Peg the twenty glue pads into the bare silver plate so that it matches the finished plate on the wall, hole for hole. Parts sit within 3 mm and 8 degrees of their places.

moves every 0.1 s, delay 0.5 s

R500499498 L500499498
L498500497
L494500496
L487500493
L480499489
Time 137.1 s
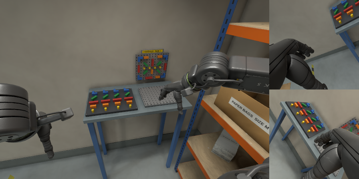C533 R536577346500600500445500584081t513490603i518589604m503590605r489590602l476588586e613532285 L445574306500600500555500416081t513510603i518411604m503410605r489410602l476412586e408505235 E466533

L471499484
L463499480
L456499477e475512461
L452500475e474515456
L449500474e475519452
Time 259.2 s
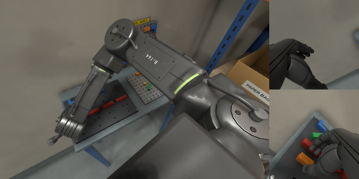C553 R441637308500600500450500587030t513517605i520561605m505561605r492533555l482533550e498553333 L396568279500600500562500421081t513510603i518411604m503410605r489410602l476412586e391519187 E462553

Rt500502500i500496500
Rt500503500i500496500m500495500
Rt500503500i500496500m501500500
Rt500503500i500496500m500501500
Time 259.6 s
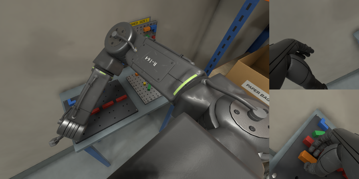C553 R441641308500600500450500587021t513523604i520557605m505556605r492533555l482533550e498555333 L396568279500600500562500421081t513510603i518411604m503410605r489410602l476412586e391519187 E462553

Rt499500500i500501500m500498499
Rt500506498i499497499m500494498r500500499l500500499
Rt501513496i499494498m500491497r500500498l500500498
R502498499t502517494i499491497m500491497r500500497l501500498
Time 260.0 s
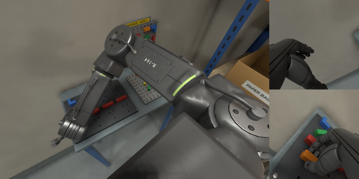C553 R441642308500600500450500587014t513526604i520552605m505552606r492533555l482533550e497556332 L396568279500600500562500421081t513510603i518411604m503410605r489410602l476412586e391519187 E462553

R502495499l501500498
R501491499m499491496r500500498l501500498
R502487500m499490496r500500498
R504483501r500500498l500500498e502486502
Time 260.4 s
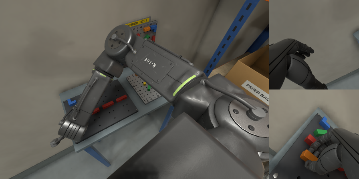C553 R441642308500600500450500587012t513527604i520552605m505551605r492533555l482533550e497556332 L396568279500600500562500421081t513510603i518411604m503410605r489410602l476412586e391519187 E462553

R508479503i498492497r500500498l500500498
R515478507
R524478512t501516494m499491496r500500498l500500498e517472510
R536481519e524468512
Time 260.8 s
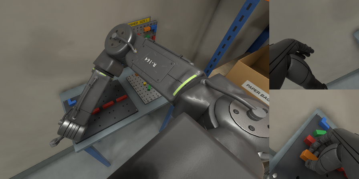C553 R441641308500600500450500587010t513528604i520551605m506551605r492533552l483533547e498556332 L396568279500600500562500421081t513510603i518411604m503410605r489410602l476412586e391519187 E462553

R546485524e535470516
R555490528e546478519
R561495531r500501499l500501499e559488522
R564498532e568495521
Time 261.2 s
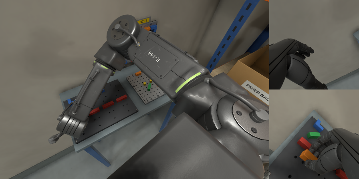C553 R444635309500600500450500587010t513528604i519551605m506550605r492533550l482533545e500551334 L396568279500600500562500421081t513510603i518411604m503410605r489410602l476412586e391519188 E462553

R565500533e575497518
R565500532e584502513
R564500532r499501499l500501500e596511506
R564500532e607522495
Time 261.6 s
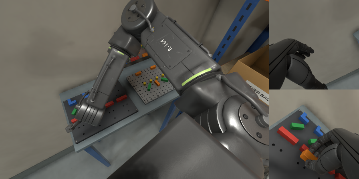C553 R458630317500600500450500587010t513528604i519551605m505550605r492533549l482533544e510541339 L396568279500600500562500421081t513510603i518411604m503410605r489410602l476412586e391519187 E462553

R564500532e613526482
R565500532e613531466
R565500532r500501500e608528451
R565500532e597526441
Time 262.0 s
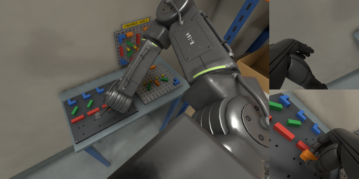C553 R478630328500600500450500586010t513528604i519551605m505550605r492534548l482534543e533540345 L396568279500600500562500421081t513510603i518411604m503410605r489410602l476412586e390519187 E462553

R565499532
R565500533e566513438
R565500533e552506441
R565500533e540499447
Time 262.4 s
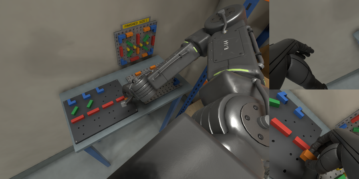C553 R498630338500600499450501586010t513528604i519551605m505550605r491535547l482535543e569547341 L396568279500600500562500421081t513510603i518411604m503410605r489410602l476412586e390519187 E462553

R565499533
R562500531
R558503529
R549508525
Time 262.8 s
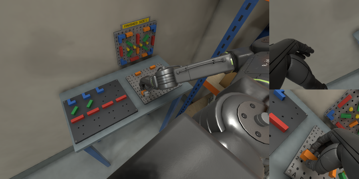C553 R518630349500600499450501586010t513528604i519551605m505550605r491536547l482535543e597555322 L396568280500600500562500421081t513510603i518411604m503410605r489410602l476412586e390519188 E462553

R541512521
R530516515
R521517510t500516495
R513516505
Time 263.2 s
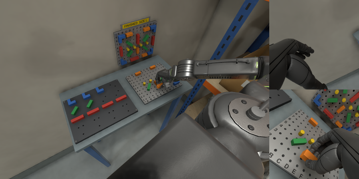C553 R539630359500600499450501586010t513528604i519551605m505550605r491536547l482535543e609554306 L396568280500600500562500421081t513510603i518411604m503410605r489410602l476412586e390519188 E462553

R508513503
R504509500
hold
hold
